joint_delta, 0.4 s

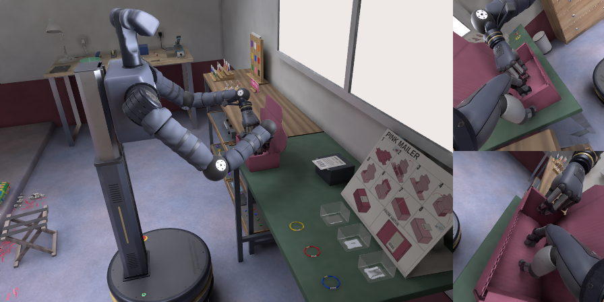R joints 41 17 -43 79 66 -76 -50, 535 -31 797, 0 0 -100, 8 100 0, 37, tips 17 25 124, 24 75 125, 6 79 125, -10 40 66, -21 39 60. L joints 39 31 -39 85 83 -76 -58, 527 117 830, 0 -11 -99, -5 99 -11, 18, tips 16 -33 123, 24 -65 125, 6 -66 124, -10 -41 63, -22 -40 57. Torso joints 682. Base. Camera 132 -1385 1601, 16 87 -47, 98 -21 -6

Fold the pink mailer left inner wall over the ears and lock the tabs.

R499499501498500504496513t498489500i500504501m500501500r500500500l501500500 L501499500496500499499483t501490497i499508498m500507498r500500500l501500499 B500500500
